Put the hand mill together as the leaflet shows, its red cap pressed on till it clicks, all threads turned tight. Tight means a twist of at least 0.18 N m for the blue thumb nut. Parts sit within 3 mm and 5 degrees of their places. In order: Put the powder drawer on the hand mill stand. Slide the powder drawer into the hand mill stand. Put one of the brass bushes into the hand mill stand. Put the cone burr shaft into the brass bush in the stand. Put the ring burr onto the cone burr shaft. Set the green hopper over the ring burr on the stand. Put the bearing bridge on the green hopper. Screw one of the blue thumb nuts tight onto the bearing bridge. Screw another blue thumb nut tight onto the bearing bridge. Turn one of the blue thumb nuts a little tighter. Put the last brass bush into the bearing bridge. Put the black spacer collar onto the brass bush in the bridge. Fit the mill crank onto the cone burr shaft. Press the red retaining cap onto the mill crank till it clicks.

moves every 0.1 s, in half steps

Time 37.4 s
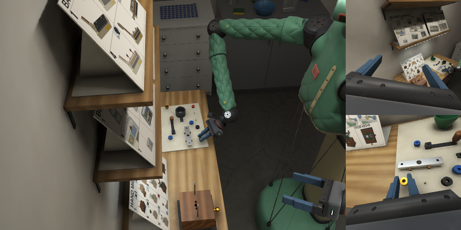C546 R519863554424562482476500597021e553760669 L568704376413516547550535579110e680802363

R500456433500498500500
R499458412e455492424
R500462401500498500500e452494415
R499464399500498500500e456500409
R501468405500498500500e462502415
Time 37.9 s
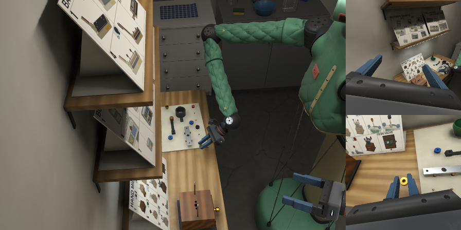C546 R519853531424562481475500597021e543758651 L568704375413516547550535580110e680802364

R501466403e465502410
R501468403500498500500e468502407
R501468403498496501500e471496409
R499468404e475498409
R498470402500498500500
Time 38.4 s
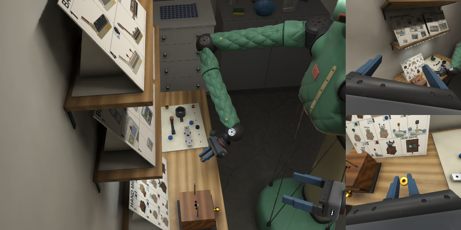C546 R518845504425562478473500596021e535758628 L568704376413516547550535579110e680802363

R499472399500498500500
R499474404500496500500
R498476402
R497478400498498501500e493500399
R498484402498498501500
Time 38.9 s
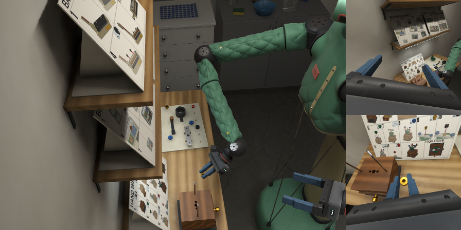C546 R517839475425562477471500596021e532758602 L568704376413516547550535579110e680802363

R496490401
R494500401500496500500
R491510406
R491520425
R492526450
